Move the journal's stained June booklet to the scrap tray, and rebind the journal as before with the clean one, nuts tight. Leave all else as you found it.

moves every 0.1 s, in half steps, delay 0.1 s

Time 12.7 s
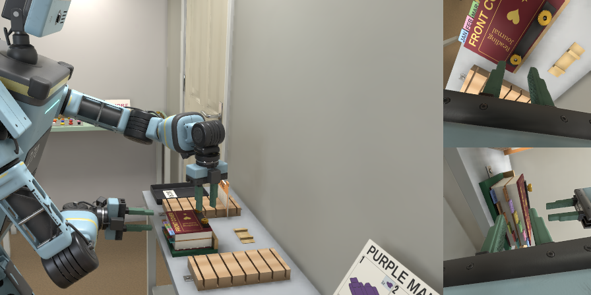C516 R456650578595513527513401504037e422635489 L494636570500600500581500558036e440592625

hold
hold
R500500500 L498514500500516500497
L498526500500532500500
L498534500500540500500
L498536498500540500500
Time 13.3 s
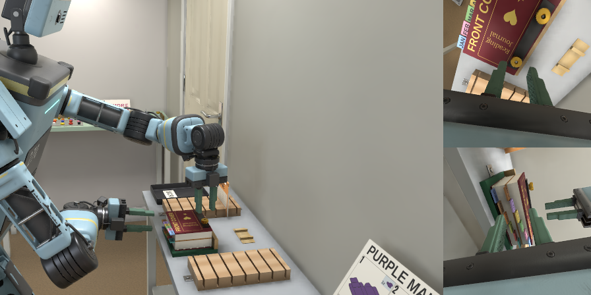C516 R457651578595514527513401504037e422635489 L494639570500600500588500548033e440593625

L498532498500538500500
L500524498500542500500
L500514500500566500500
L500504500500588500500
L500498500500600498500
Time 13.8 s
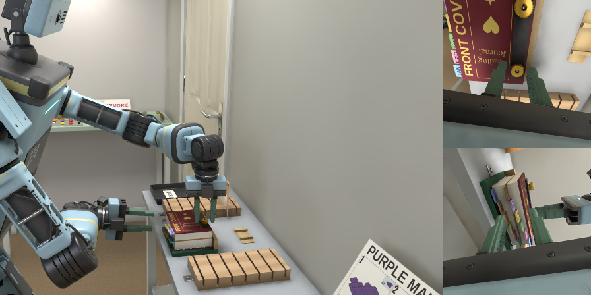C516 R457651578595514527513401504037e422635489 L493646570500600500599500513033e439594625

L500498500500602500500e505480509
L500500500500602500500
L500500502500602500500
L500500500500602500500
L500500500500602500500
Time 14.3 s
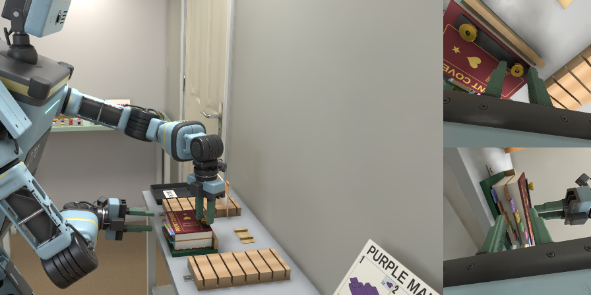C516 R457651578595514527513401504037e422635489 L493646569500600500562500422033e441590627

L500500500500602500500
L500500500500602500500
L500500500500602500500e504482502
L500500502500594500500
L502498500500560500500
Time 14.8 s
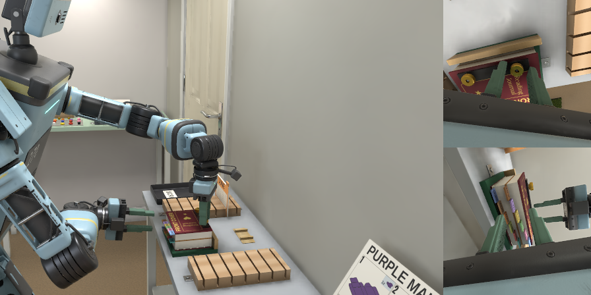C516 R457651578595514527513401504037e422635489 L493646569500600500472500404033e442587627

hold
hold
hold
L498500500500500500467
hold
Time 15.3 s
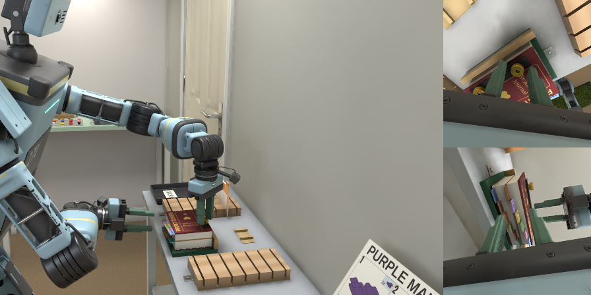C516 R457651578595514527513401504037e422635489 L494646570500600500448500415033e442586627

hold
hold
L500500500500494500500
L500500500500482500500
L500500500500456500500
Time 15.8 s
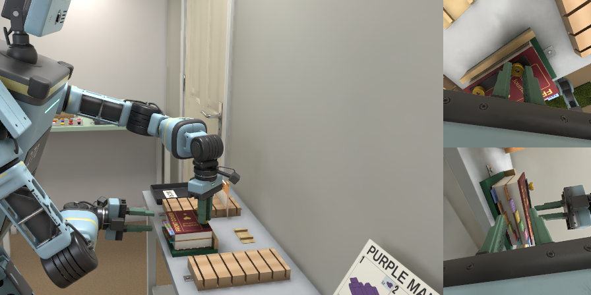C516 R457651578595514527513401504037e422635489 L493646569500600500449500414019e442586628

L500500500500420500500
L500500500500396500500
L500500500500388500500e498510500
L500500500500388500500
L500500500500388500500
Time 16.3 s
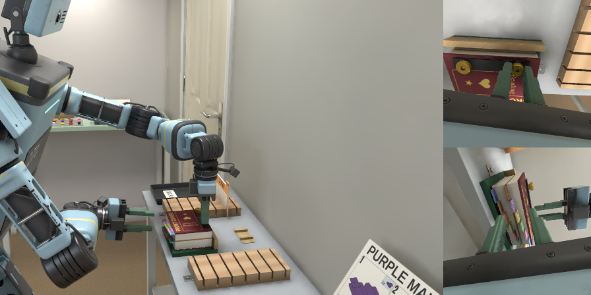C516 R457651578595514527513401504037e422635489 L493646569500600500520500402019e441589627

L500500500500388500500
L500500502500388500500
L500500502500388500500e496510498
L500500502500390500500
L500500500500390500500
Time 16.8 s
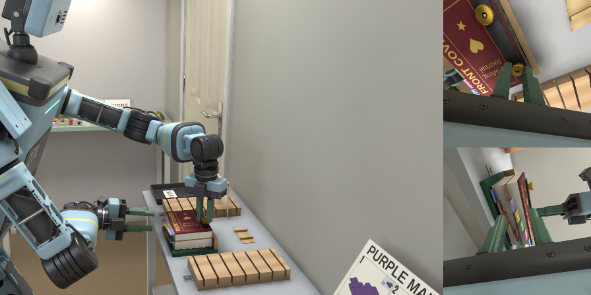C516 R457651578595514527513401504037e422635489 L493646569500600500595500468019e440592626

L500500500500388500500
L500500502500388500500
L500500502500388500500
L498500500500388500500e495514493
L498500500500390500500
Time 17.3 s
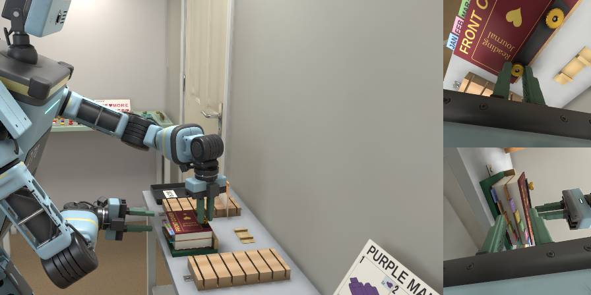C516 R457651578595514527513401504037e422635489 L494645569500600500575500566019e438597624

L498500500500390500500
L498500500500388500500
L498500500500388500500
L500500500498388500500
L500500500498390500500e494516487
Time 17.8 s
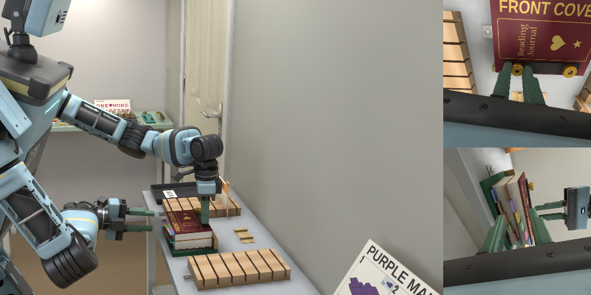C516 R457651578595514527513401504037e422635489 L493645570500600500481500598019e436603621

L500500498500390500500
L500500498500388500500
L500500498500388500500
L500500498500388498500
L500500498500390498500e490520481
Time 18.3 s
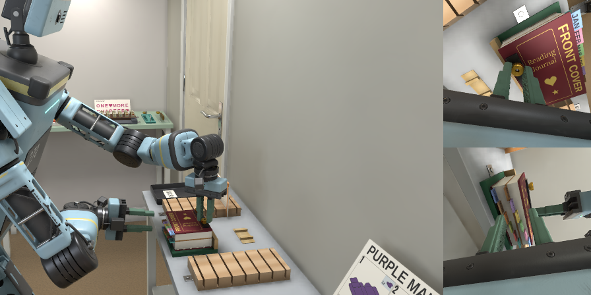C516 R457651579595514527513401504037e422635489 L494645570500600500405500533019e434608616

L500500498498414498500
L500500498498458500500
L500500498500490500500
hold
hold
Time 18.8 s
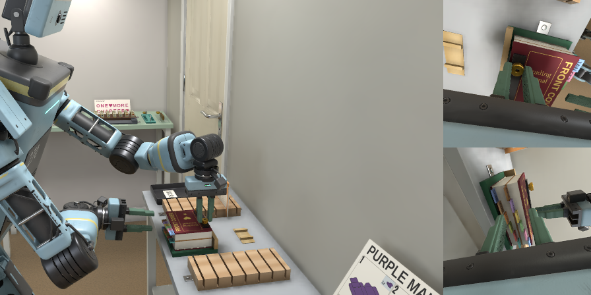C516 R457651579595514527513401504037e422635489 L493645570500600500404500473019e432611613

L500500498500508500511
L500500498500522500500
L500500500500554500500
L500500502500586500500
L502498502500602500500
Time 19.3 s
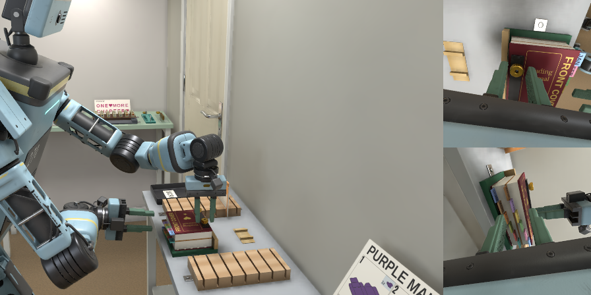C516 R457651578595514527513401504037e422635489 L493646569500600500400500493030e433610614

L502500502500606500500e511476526
L500500500500606500500
L500500500500606502500
L500500500500606502500
L500500502500604500500
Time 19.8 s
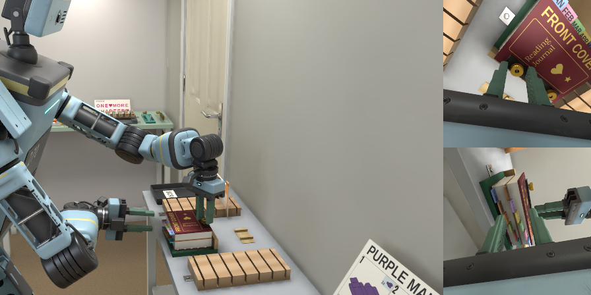C516 R457651578595514527513401504037e422635489 L493645569500600500439500579030e435605619

L500500500500604500500
L500500498500606500500e510476515
L500498500500606500500
L500500502500606500500
L500500500500606500500
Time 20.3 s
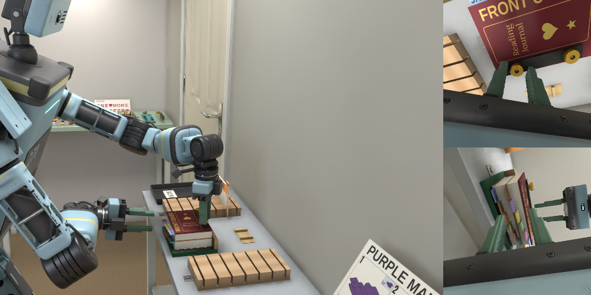C516 R457651578595514527513401504037e422635489 L494645570500600500533500595030e438599623

L500500500502606500500
L500500500502604500500
L500500500500604502500
L500498500500606502500e507478509
L500500500500606500500
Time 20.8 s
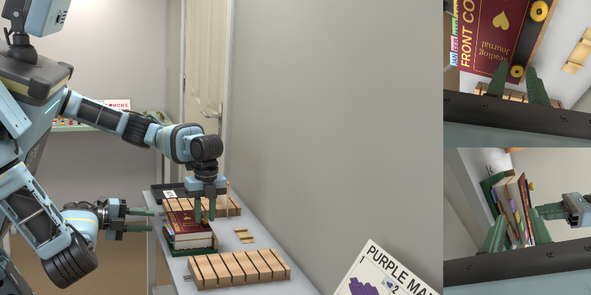C516 R457651578595514527513401504037e422635489 L493645570500600500597500525030e439595625

L500500500500606500500
L500500500500606500500
L500500500500606500500
L500500500500606500500
L500500500500606500500
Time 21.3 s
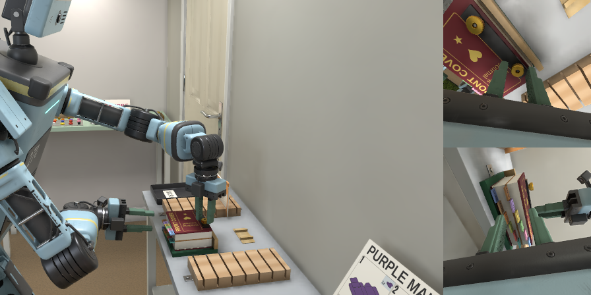C516 R457651578595514527513401504037e422635489 L493645569500600500574500432030e441591627

L500500500500604500500e503480504
L500500500500604500500
L502498500500598500500
L500500502500562500500
L500500500500524500500
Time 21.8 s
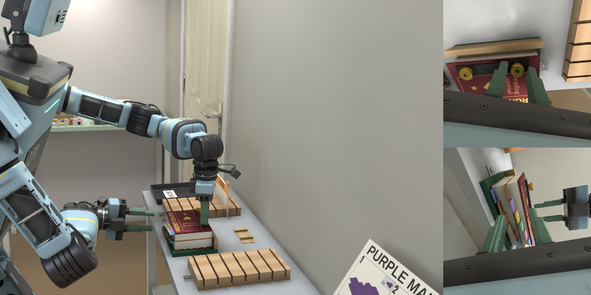C516 R457651578595514527513401504037e422635489 L493645569500600500486500401030e442587627

L500502500500504500500
hold
L500500500500496500470
L500500500500488500500
L500500500500472500500
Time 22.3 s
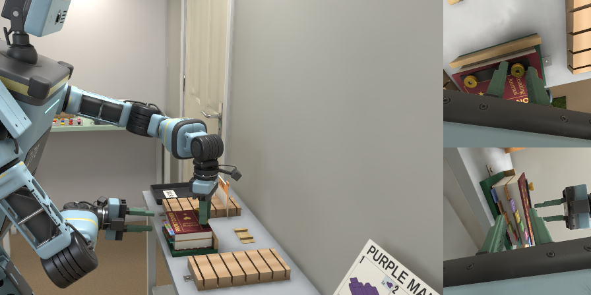C516 R457651578595514527513401504037e422635489 L494645570500600500477500403029e442587627

L500500500500438500500
L500500500500406500500
L500500500500392500500e498510500
L500500500500390500500
L500500500500390500500
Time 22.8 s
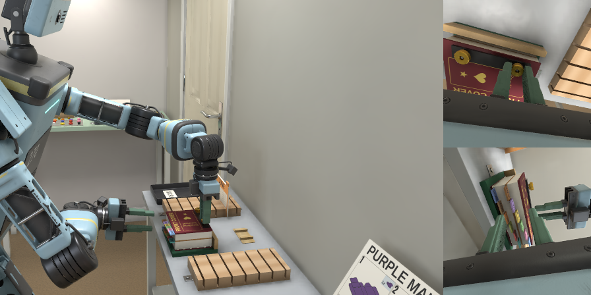C516 R457651578595514527513401504037e422635489 L494645570500600500540500408019e441589627

L500500500500388500500
L500500500500388500500
L500500500500388498500e494512497
L500500500500388498500
L500500500498390500500
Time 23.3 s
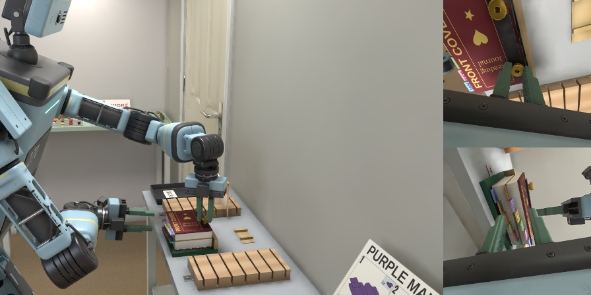C516 R457651578595514527513401504037e422635489 L494645570500600500599500488019e440593626

L500500500498390500500
L498500500500388500500
L498500500500388500500e495514493
L500500500500388500500
L500500500500390500500
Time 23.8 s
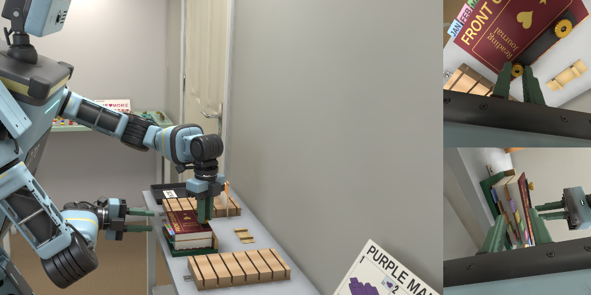C516 R457651578595514527513401504037e422635489 L494645570500600500561500580019e438598624

L500498500500390500500
L498498500500388500500
L500498500500388500500e493518489
L500498498500390500500
L500498498500390500500
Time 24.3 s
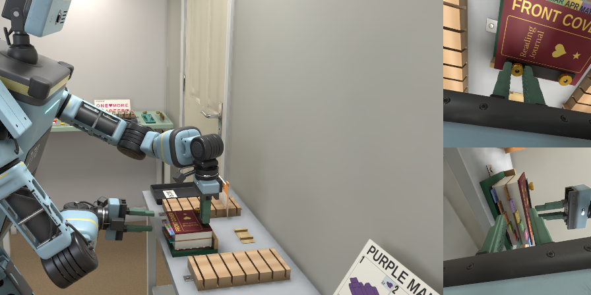C516 R457651578595514527513401504037e422635489 L494645570500600500462500592019e436603621

L498498498500388498500
L500498500500388498500e490518485
L500498500498390498500
L500498500498390498500
L500498498500388500500
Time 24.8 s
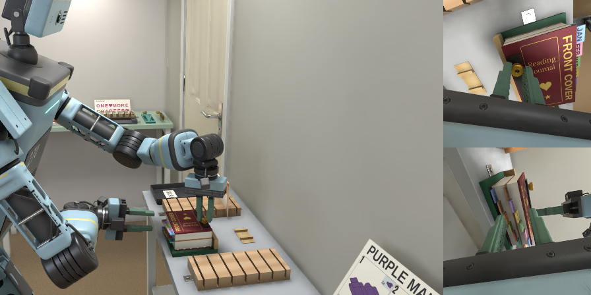C516 R457650578595514527513401504037e422635489 L494645570500600500401500514019e434608616

L500498498500398500510
L500498498500444500500
L498500500500498500500e501496506
L500502502500552500500
L502500502500592500500
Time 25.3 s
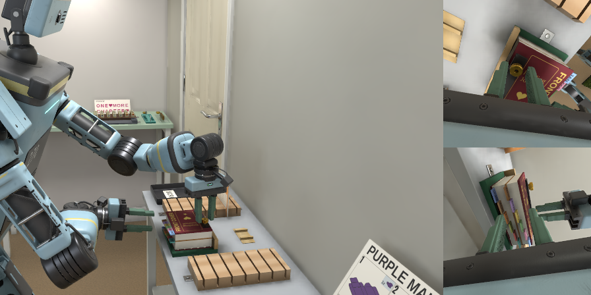C516 R457651578595514527513401504037e422635489 L493645569500600500412500453029e432611611

L500502500500610500500
L500500500500612500500
L500500500500610500500e513476526
L500500500500610500500
L500500502500612500500
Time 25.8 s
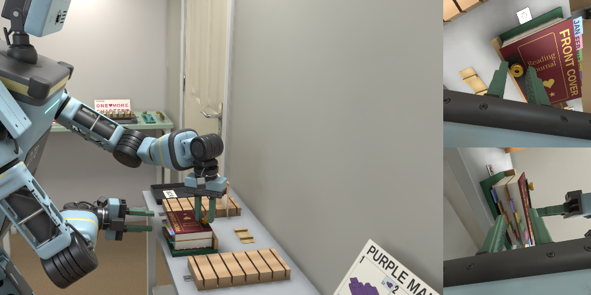C516 R457651578595514527513401504037e422635489 L494645569500600500411500545029e435606618

L500500500500612500500
L500500500502612500500
L500500498502612500500
L500500500500610502500
L500498500500610502500e510474515
